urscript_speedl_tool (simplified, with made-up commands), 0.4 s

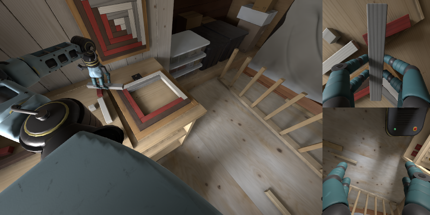R 436 343 -84, 0 100 0, -79 0 61, 112, tips 19 -66 131, 19 66 131, -19 66 131, -19 -66 131. L -327 464 485, -1 100 0, 6 0 100, 24, tips 18 20 130, 19 -20 130, -19 -20 131, -19 20 131. Base. Head 38 55. Camera 552, 0 82 57, 100 0 0

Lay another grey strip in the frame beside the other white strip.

right: speedl(in_tool([-0.001, -0.001, 0.001, 0.00, 0.00, 0.00]), a=5)
right: rq_move(0)
right: set_thumb([0.000, 0.000, 0.000])
right: set_index([0.000, 0.000, 0.000])
right: set_middle([0.000, 0.000, 0.000])
right: set_ring([0.000, 0.000, 0.000])
left: speedl(in_tool([-0.240, 0.047, 0.000, 0.01, -0.01, 0.63]), a=5)
left: rq_move(234)
left: set_thumb([0.000, 0.000, 0.000])
left: set_index([0.000, 0.000, 0.000])
left: set_middle([0.000, 0.000, 0.000])
left: set_ring([0.000, 0.000, 0.000])
set_base([0.000, 0.000, 0.000])
set_head([0.00, 0.00])
